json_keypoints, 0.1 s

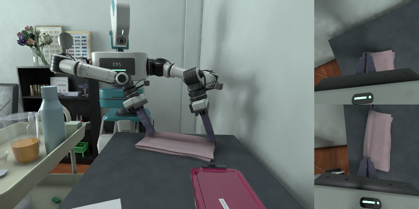R 421 219 791, 14 48 -87, 96 -27 0, 4. L 487 469 791, 9 34 -94, 96 -27 0, 4. Camera 1139 283 1072, -97 -5 -22, -5 100 1
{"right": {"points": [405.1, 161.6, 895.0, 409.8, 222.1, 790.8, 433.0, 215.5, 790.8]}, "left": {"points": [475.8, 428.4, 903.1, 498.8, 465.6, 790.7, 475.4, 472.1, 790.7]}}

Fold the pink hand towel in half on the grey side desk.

{"right": {"points": [401.4, 162.4, 890.7, 407.9, 222.5, 786.6, 427.1, 217.1, 786.5]}, "left": {"points": [472.1, 429.5, 899.5, 492.7, 467.0, 786.9, 473.5, 472.4, 787.0]}}
